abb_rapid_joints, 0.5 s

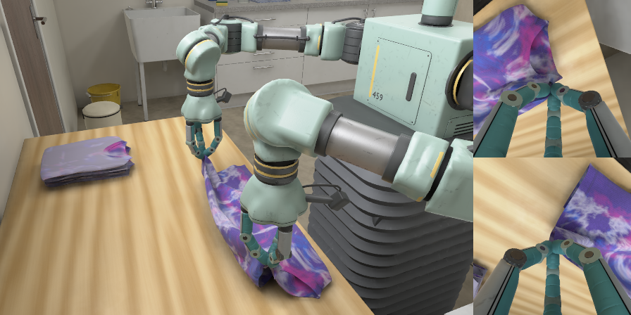R joints 92 32 -88 97 -126 114 117, 519 -148 80, 1 0 -100, 0 100 0, 0, tips 0 -6 148, 7 3 147, -8 6 148. L joints 89 43 -81 95 -132 122 100, 527 247 93, 0 0 -100, 0 100 0, 0, tips 0 6 148, 8 -7 147, -7 -1 146. Torso joints 263. Base. Camera 731 632 509, -31 -82 -49, -93 36 0
T_ROB_R: MoveAbsJ [92.2,32.2,-87.6,96.7,-125.8,113.6,117.1], vmax, fine, tool0;
T_ROB_R: g_MoveTo 0.0;
T_ROB_R: Set_thumb [0.0,-5.6,147.6];
T_ROB_R: Set_index [6.6,2.7,146.6];
T_ROB_R: Set_middle [-8.2,6.0,148.1];
T_ROB_L: MoveAbsJ [89.4,43.1,-81.0,94.9,-131.9,121.8,99.9], vmax, fine, tool0;
T_ROB_L: g_MoveTo 0.0;
T_ROB_L: Set_thumb [0.0,6.3,147.6];
T_ROB_L: Set_index [7.7,-7.0,147.2];
T_ROB_L: Set_middle [-6.6,-0.5,145.7];
Set_torso [263.2];
Set_base [0.0,0.0,0.0];

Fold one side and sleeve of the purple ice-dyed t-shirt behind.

T_ROB_R: MoveAbsJ [89.8,34.3,-87.0,103.7,-127.0,113.0,122.4], vmax, fine, tool0;
T_ROB_R: g_MoveTo 29.2;
T_ROB_R: Set_thumb [0.0,18.7,132.0];
T_ROB_R: Set_index [-20.6,-12.0,125.0];
T_ROB_R: Set_middle [21.9,-12.7,124.3];
T_ROB_L: g_MoveTo 24.8;
T_ROB_L: Set_thumb [0.0,-17.3,132.0];
T_ROB_L: Set_index [-19.0,11.3,125.2];
T_ROB_L: Set_middle [19.0,11.0,125.6];
